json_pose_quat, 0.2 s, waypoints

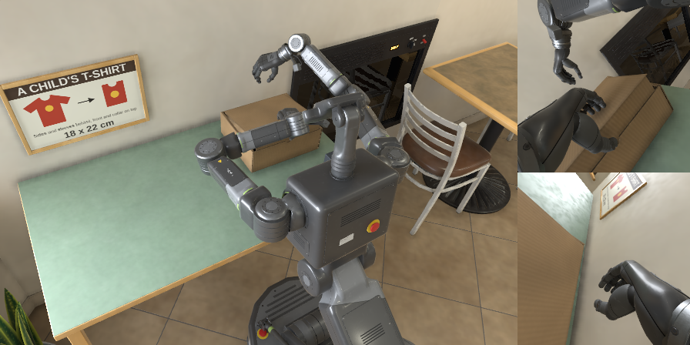R 723 -164 210, 29 -3 -96, 38 92 8, 24, tips 15 27 124, 21 66 125, 4 66 125, -13 67 122, -28 68 109. L 471 -132 147, 30 -14 -95, -85 41 -33, 64, tips 15 -8 125, 21 -87 125, 4 -87 126, -13 -86 122, -28 -88 110. Base. Camera -514 648 1157, 59 -39 -71, -51 -86 4
{"right": {"position": [0.723, -0.164, 0.210], "rotation": [0.145, 0.196, 0.970, 0.012], "gripper": 0.024, "thumb": [0.015, 0.027, 0.124], "index": [0.021, 0.066, 0.125], "middle": [0.004, 0.066, 0.125], "ring": [-0.013, 0.067, 0.122], "little": [-0.028, 0.068, 0.109]}, "left": {"position": [0.471, -0.132, 0.147], "rotation": [0.090, -0.526, 0.834, -0.139], "gripper": 0.064, "thumb": [0.015, -0.008, 0.125], "index": [0.021, -0.087, 0.125], "middle": [0.004, -0.087, 0.126], "ring": [-0.013, -0.086, 0.122], "little": [-0.028, -0.088, 0.110]}, "base": [0.000, 0.000, 0.000]}

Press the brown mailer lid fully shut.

{"right": {"position": [0.708, -0.188, 0.228], "rotation": [0.135, 0.237, 0.961, 0.044], "gripper": 0.026, "index": [0.021, 0.067, 0.125], "middle": [0.004, 0.067, 0.125], "little": [-0.028, 0.069, 0.109]}, "left": {"position": [0.470, -0.132, 0.143], "rotation": [0.083, -0.527, 0.836, -0.130], "gripper": 0.062, "index": [0.021, -0.086, 0.126], "middle": [0.004, -0.085, 0.126]}}
